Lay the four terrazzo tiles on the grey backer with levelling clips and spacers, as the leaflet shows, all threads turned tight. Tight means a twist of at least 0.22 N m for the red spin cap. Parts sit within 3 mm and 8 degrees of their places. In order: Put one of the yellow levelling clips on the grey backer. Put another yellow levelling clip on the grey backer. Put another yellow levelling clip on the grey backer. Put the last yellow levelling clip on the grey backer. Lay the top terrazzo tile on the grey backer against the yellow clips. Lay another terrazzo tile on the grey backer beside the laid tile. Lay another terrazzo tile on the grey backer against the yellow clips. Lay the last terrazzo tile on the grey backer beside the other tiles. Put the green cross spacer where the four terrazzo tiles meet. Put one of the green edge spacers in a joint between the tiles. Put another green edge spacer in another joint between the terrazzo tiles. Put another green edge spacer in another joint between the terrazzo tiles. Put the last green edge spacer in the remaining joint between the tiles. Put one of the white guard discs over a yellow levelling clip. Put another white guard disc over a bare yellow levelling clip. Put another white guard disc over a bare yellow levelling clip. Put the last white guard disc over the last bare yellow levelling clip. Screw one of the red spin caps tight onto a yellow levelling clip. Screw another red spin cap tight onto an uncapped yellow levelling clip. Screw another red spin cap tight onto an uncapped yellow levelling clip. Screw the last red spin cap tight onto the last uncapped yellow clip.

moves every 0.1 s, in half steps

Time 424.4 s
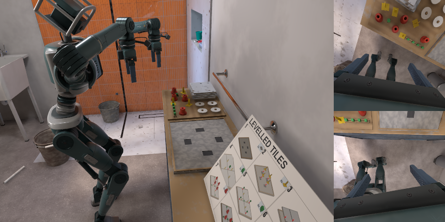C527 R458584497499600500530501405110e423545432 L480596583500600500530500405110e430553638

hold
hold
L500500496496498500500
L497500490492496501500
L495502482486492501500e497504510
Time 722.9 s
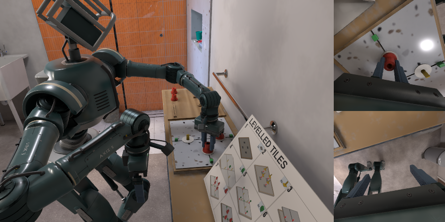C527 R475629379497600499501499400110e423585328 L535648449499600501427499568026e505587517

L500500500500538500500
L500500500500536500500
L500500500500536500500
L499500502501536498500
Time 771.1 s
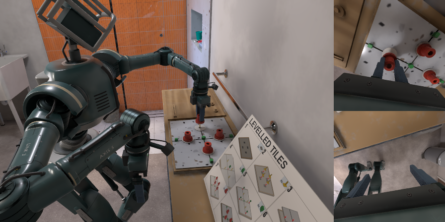C527 R474629379497600499501499400110e423585328 L532639495499600501531502405025e495577558

L500508500
L500510500
L500510500
L500512500
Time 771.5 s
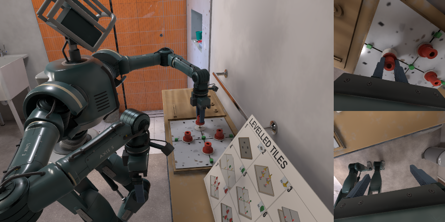C527 R474629379497600499501499400110e423585328 L532641495499600501531502405025e495578558

L500510500
L500510500
L498510499
L498512499
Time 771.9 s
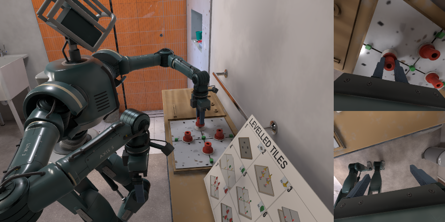C527 R474629379497600499501499400110e423585328 L532643494499600501531502405025e495579558

L500512500
L502510501e500496500
L500510500
L501508498
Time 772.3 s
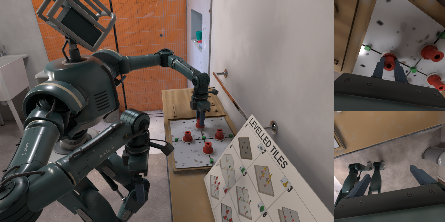C527 R474629379497600499501499400110e423585328 L532645494499600501531502405025e495579558

R500500500 L500500500
hold
hold
hold
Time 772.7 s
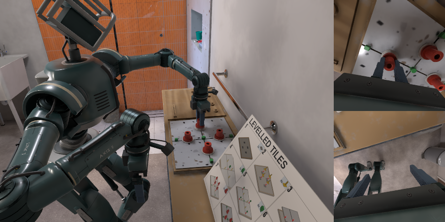C527 R474629379497600499501499400110e423585328 L532645494499600501531502405025e495579558

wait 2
L500500500500502500500
L500502500500508500500
L500502500500520500500
L500502500500554500500
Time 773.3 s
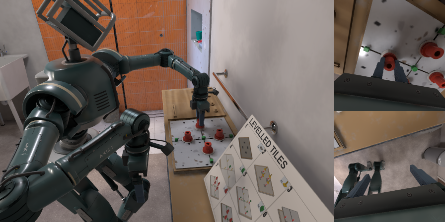C527 R474629379497600499501499400110e423585328 L532645494499600501520501402025e495579558

L502502501500586500500
L502502501500604500500e501496498
L502502501500606500500
L500502500501608498500
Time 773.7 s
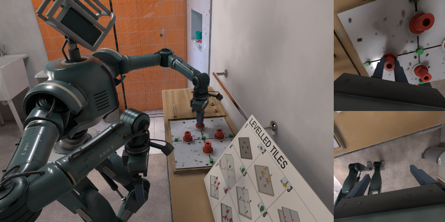C527 R474629379497600499501499400110e423584328 L532645494499600501449500414025e495579558

L499502502501608498500
L499502502501608498500e502496497
L500502503500608500500
L502502501502608501500
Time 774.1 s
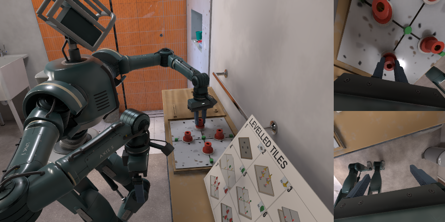C527 R474629379497600499501499400110e423585328 L532645494499600501403499474025e495579558

L502502501503606500500e502496497
L500502500501608498500
L500502500500608500500
L500502500500608500500e500498500
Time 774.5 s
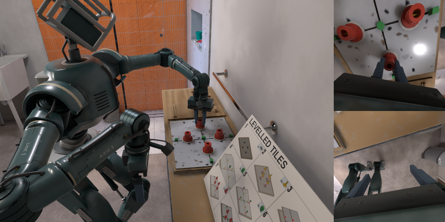C527 R474629379497600499501499400110e423585328 L532646494499600501413498549025e495579558

L500502500500608500500
L500502500500608500500
L502502501500608500500e501500498
L502502501500608500500
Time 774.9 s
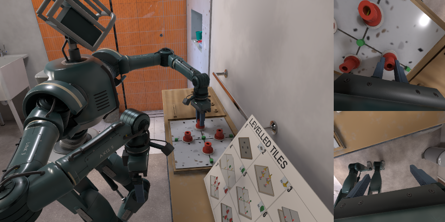C527 R474629379497600499501499400110e423585328 L532646494499600501472498596025e495578558

L502502501500608500500
L500502500500608500500e501498498
L500502500500608500500
L500502500500606500500
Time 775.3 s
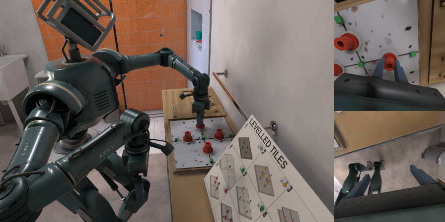C527 R474629379497600499501499400110e423585328 L532646494499600502547499588025e495578558

L500502500500600500512e501498498
L500502500500564500500
L500500500498516499500
L500500500498456499500
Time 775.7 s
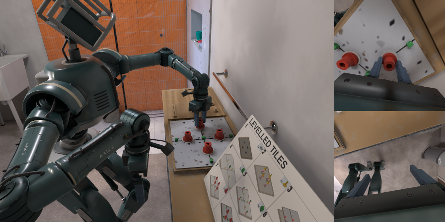C527 R475629379497600499501499400110e423584328 L532646495499600501573500568037e495578558

L500500500500410500500e501500498
L500500500500388500500
L501500498500386500500
L500500500500384500500e501500498
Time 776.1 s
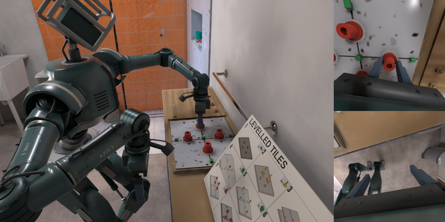C527 R474629379497600499501499400110e423585328 L532646494499600501503499600037e495579558

L500500500500386500500
L500500500500386500500
L500500500500384500500e501500498
L500500500500384500500
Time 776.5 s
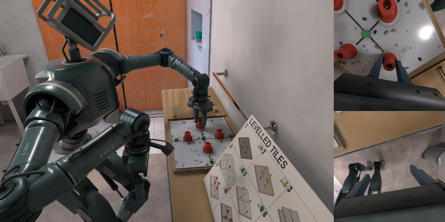C527 R474629379497600499501499400110e423585328 L532646495499600501428498570037e495579558

L500500500500386500500
L500500500500386500500e500500500
L500500500500384500500
L500500500500386500500
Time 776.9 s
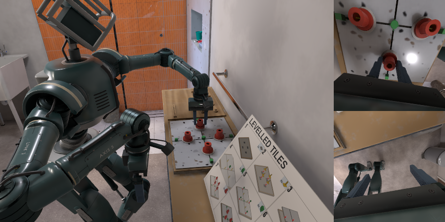C527 R475629379497600499501499400110e423584328 L532646494499600501400499505037e495579558

L500502500500384500500e501500498
L502500501500386500500
L500498500500386500500
L499500502500384500500
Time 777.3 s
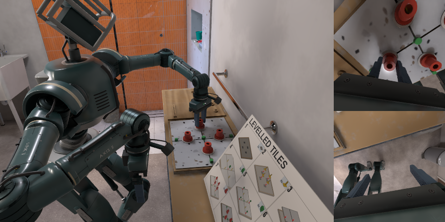C527 R474629379497600499501499400110e423585328 L532646494499600501428500430037e495579558

L500500500500384500500e501498498
L500500500500384500500
L500500500500386500500
L500500500500384500500
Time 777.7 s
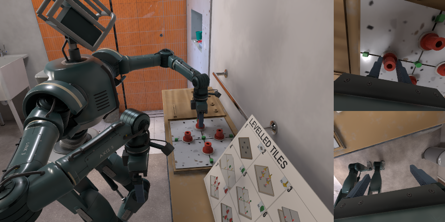C527 R474629379497600499501499400110e423584328 L532646495499600502514502401037e495580558

L500500500498384499500e500502500
L500500500500386500500
L500500500500386500500
L498500499500386500500e501498498
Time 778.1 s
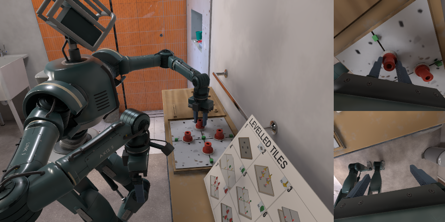C527 R474629379497600499501499400110e423585328 L532646494499600502582502443037e495581558

L498502499500386500500
L500500500500384500500
L500500500500392500480
L502500501500428500500
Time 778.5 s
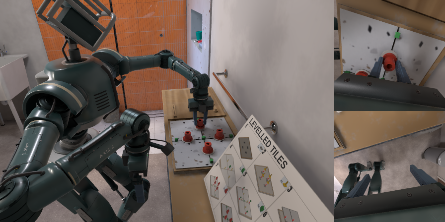C527 R475629379497600499501499400110e423585328 L532646494499600501599501510035e495581558

L500500500500470500500
L500500500500492500500
hold
hold
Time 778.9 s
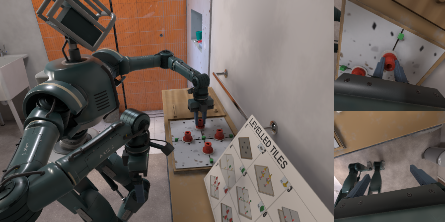C527 R474629379497600499501499400110e423585328 L532646494499600501597501524025e495581558

L500500500501502498490
hold
L500500500500500500500
hold
hold
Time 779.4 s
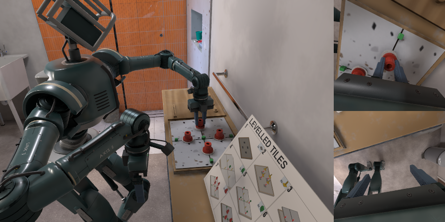C527 R474629379497600499501499400110e423585328 L532646494499600502597501524025e495581558

L500500500500546500500e501494498
L500500500500592500500
L500500500500614500500
L500500500500616500500e501496498
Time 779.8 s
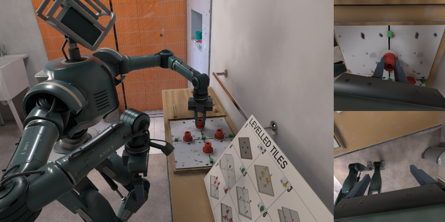C527 R474629379497600499501499400110e423584328 L532646494499600501596501472025e495581558

L500500500500616500500
L500500500500616500500
L500500500500616500500e501496498
L500500500500616500500
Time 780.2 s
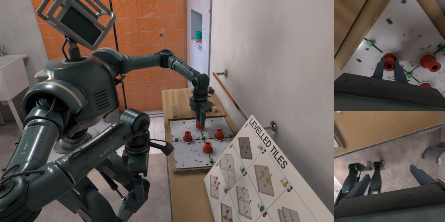C527 R474629379497600499501499400110e423584328 L532646494499600501544501410025e495580558

L500500500500616500500
L500502500500616500500e502498497
L499502502502614501500
L499500502502616501500
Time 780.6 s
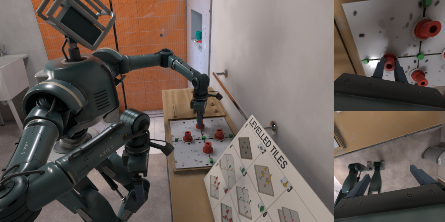C527 R474629379497600499501499400110e423584328 L532646494499600501463501407025e495579558

L499500502500616500500e501498498
L499500502500616500500
L502500501500614500500
L502500501503616500500e503496495
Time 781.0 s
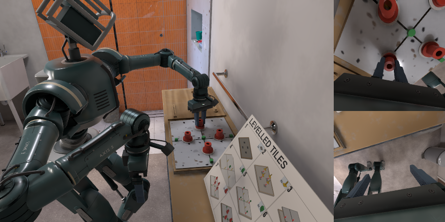C527 R474629379497600499501499400110e423584328 L532646494499600501407499464025e495580558

L500500500501616498500
L500500500500616500500
L500500503500616500500e501496498
L500500503501616498500
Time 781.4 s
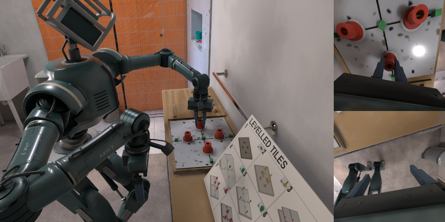C527 R474629379497600499501499400110e423584328 L532646494499600501407498536025e495579558

L500500500501616498500
L500500500500616500500e502498497
L500500500500616500500
L502500501501616498500
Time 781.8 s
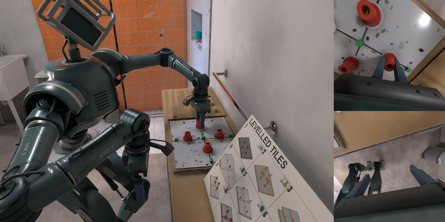C527 R474629379497600499501499400110e423585328 L532647494499600501474499596025e495579558

L502500501501616498500e501496498
L502502501500616500500
L500500500500616500500
L500500500501606498512e501498498
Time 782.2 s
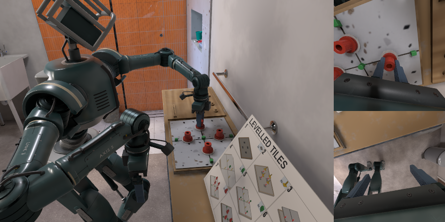C527 R474629379497600499501499400110e423584328 L532647494499600501553500585025e495579558

L500500500501568498500
L500500500500516500500
L500502500500456500500
L500500500500412500500
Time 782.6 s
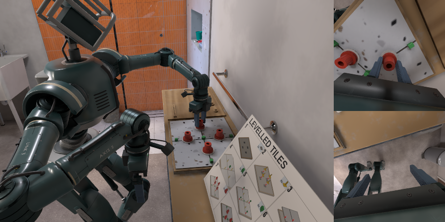C527 R474629379497600499501499400110e423584328 L532647494499600501567499575037e495578558

L500500500500390500500e501500498
L500500500500386500500
L500500500500386500500e501498498
L500500500500386500500
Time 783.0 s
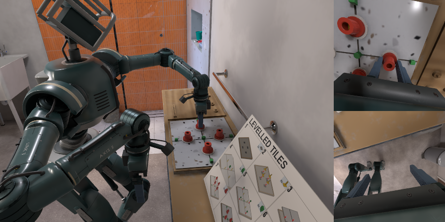C527 R474629379497600499501499400110e423585328 L532647495499600502493498600037e495579557

L500500500498384499500
L500500500500384500500e500502500
L500500500500384500500
L500500500500384500500e502496497
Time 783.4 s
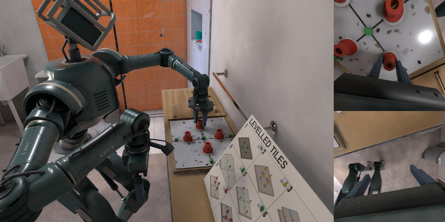C527 R475629379497600499501499400110e423584328 L532647494499600501421498562037e495579558

L500500500500386500500
L500498500500384500500
L500500500500384500500
L500502500500384500500e500500500
